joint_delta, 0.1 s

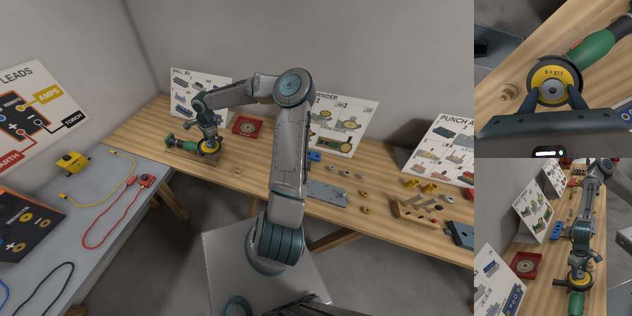R joints 31 51 66 100 -51 65 120, 566 110 123, 0 0 -100, 93 37 0, 57. Torso joints 545. Camera -4 130 700, 60 -17 -79, -27 -96 0

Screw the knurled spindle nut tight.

R521545557499448543212500
